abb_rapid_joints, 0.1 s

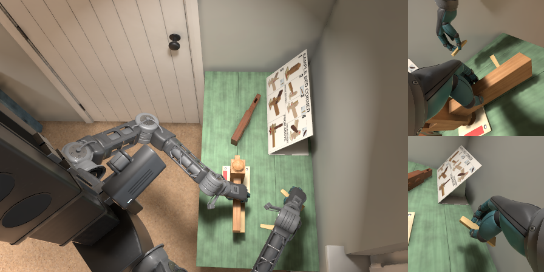R joints 20 42 -18 100 46 -60 12, 598 -297 935, 9 15 -98, 98 18 12, 14, tips 16 34 123, 24 63 124, 6 63 124, -10 43 56. L joints 56 10 -85 97 29 -66 46, 438 -157 894, 3 1 -100, -73 69 -1, 26, tips 16 -25 124, 24 -67 125, 6 -66 126, -10 -43 56. Torso joints 394. Base. Camera 173 -357 2442, 20 31 -93, 77 -64 -4
T_ROB_R: MoveAbsJ [19.8,42.3,-17.6,100.1,45.7,-60.3,12.3], vmax, fine, tool0;
T_ROB_R: g_MoveTo 14.4;
T_ROB_R: Set_thumb [16.1,33.9,122.9];
T_ROB_R: Set_index [23.8,63.1,124.4];
T_ROB_R: Set_middle [5.8,63.5,123.8];
T_ROB_R: Set_ring [-10.0,43.1,55.7];
T_ROB_L: MoveAbsJ [56.1,9.6,-84.9,96.9,29.0,-66.1,46.4], vmax, fine, tool0;
T_ROB_L: g_MoveTo 26.2;
T_ROB_L: Set_thumb [15.5,-25.4,124.1];
T_ROB_L: Set_index [24.0,-66.8,125.3];
T_ROB_L: Set_middle [5.7,-66.5,125.6];
T_ROB_L: Set_ring [-9.9,-42.8,55.9];
Set_torso [393.8];
Set_base [0.0,0.0,0.0];

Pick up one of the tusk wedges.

T_ROB_R: MoveAbsJ [19.8,42.2,-17.6,100.1,45.7,-60.3,12.3], vmax, fine, tool0;
T_ROB_R: g_MoveTo 0.3;
T_ROB_R: Set_thumb [16.1,45.9,119.9];
T_ROB_R: Set_index [22.9,57.3,122.8];
T_ROB_R: Set_middle [5.8,56.5,121.8];
T_ROB_R: Set_ring [-10.0,43.2,55.8];
T_ROB_L: MoveAbsJ [56.2,9.7,-84.9,96.9,29.0,-66.3,46.3], vmax, fine, tool0;
T_ROB_L: g_MoveTo 27.7;
T_ROB_L: Set_thumb [15.5,-23.4,124.1];
T_ROB_L: Set_index [23.4,-68.9,125.3];
T_ROB_L: Set_middle [5.8,-68.5,125.6];
T_ROB_L: Set_ring [-9.8,-42.8,55.8];
